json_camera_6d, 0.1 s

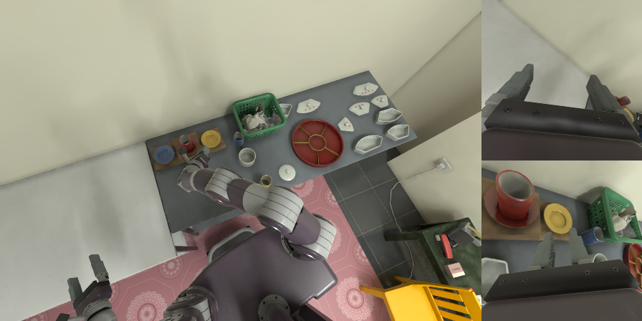R -170 -43 1037, 12 -55 83, 75 -50 -44, 28. L -498 349 722, -62 -60 50, 68 -74 -4, 94. Base. Camera 1092, 4 -36 -93
{"right": {"position": [-0.170, -0.043, 1.037], "rotation": [-0.655, -0.670, -0.349, 0.747, -0.502, -0.437], "gripper": 0.028}, "left": {"position": [-0.498, 0.349, 0.722], "rotation": [-0.390, -0.312, -0.867, 0.677, -0.735, -0.040], "gripper": 0.094}, "base": [0.000, 0.000, 0.000]}

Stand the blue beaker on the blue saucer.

{"right": {"position": [-0.154, -0.053, 1.040], "rotation": [-0.536, -0.765, -0.356, 0.820, -0.373, -0.434], "gripper": 0.028}, "left": {"position": [-0.498, 0.348, 0.722], "rotation": [-0.388, -0.312, -0.867, 0.677, -0.735, -0.038], "gripper": 0.094}, "base": [0.000, 0.000, 0.000]}
